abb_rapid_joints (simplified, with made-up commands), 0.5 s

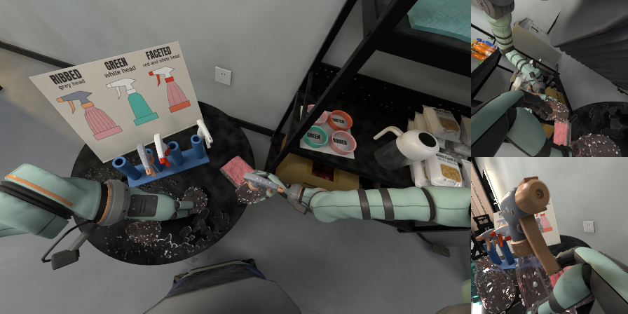R joints 54 79 -80 121 93 26 17, 455 -144 118, -6 86 -50, 100 7 0, 63, tips 10 3 106, 18 77 106, 4 80 106. L joints 89 75 -70 144 84 -47 -2, 412 66 245, 20 -12 -97, 21 97 -8, 55, tips 13 -5 104, 17 -73 105, 4 -73 105. Torso joints 11. Base. Head -12 34. Camera 334 -18 636, 41 -17 -90, -17 -98 10
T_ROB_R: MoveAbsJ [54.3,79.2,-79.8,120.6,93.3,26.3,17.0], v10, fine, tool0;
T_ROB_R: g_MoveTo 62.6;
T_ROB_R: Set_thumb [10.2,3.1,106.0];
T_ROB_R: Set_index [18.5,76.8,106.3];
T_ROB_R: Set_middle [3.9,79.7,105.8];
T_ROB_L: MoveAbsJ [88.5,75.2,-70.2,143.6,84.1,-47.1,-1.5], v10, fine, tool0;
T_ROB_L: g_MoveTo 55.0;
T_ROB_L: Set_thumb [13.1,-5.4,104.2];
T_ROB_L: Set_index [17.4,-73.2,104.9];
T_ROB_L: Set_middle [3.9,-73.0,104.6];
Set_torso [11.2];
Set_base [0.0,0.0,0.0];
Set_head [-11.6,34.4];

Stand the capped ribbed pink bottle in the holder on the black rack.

T_ROB_R: MoveAbsJ [42.9,95.9,-75.5,128.5,102.3,53.5,11.7], v300, fine, tool0;
T_ROB_R: g_MoveTo 47.7;
T_ROB_R: Set_thumb [15.3,38.4,101.8];
T_ROB_R: Set_index [16.7,50.1,104.0];
T_ROB_R: Set_middle [3.8,65.8,104.8];
T_ROB_L: MoveAbsJ [80.0,96.4,-68.7,140.4,131.5,-52.0,-77.6], v300, fine, tool0;
T_ROB_L: Set_thumb [12.9,-5.6,104.3];
T_ROB_L: Set_index [17.4,-72.9,105.0];
T_ROB_L: Set_middle [3.4,-73.6,104.6];
